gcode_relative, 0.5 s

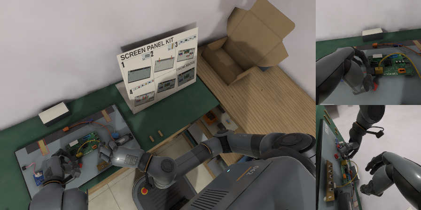R 409 189 111, 76 13 -63, 34 75 57, 42, tips 16 18 124, 26 76 124, 6 76 125, -13 41 66. L 457 333 29, 9 -42 -90, -94 -35 7, 8, tips 17 -29 107, 25 -62 109, 6 -44 67, -13 -42 59. Base. Camera 280 196 733, 27 -38 -89, -54 -82 18

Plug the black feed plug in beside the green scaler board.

T1 G91 G1 X0.0 Y0.0 Z0.0 A0.0 B0.0 C0.0 S41.3
T2 G91 G1 X0.5 Y0.8 Z-3.7 A0.0 B0.0 C0.0 S4.4
T2 M100 (ring) 0.0 1.0 0.9
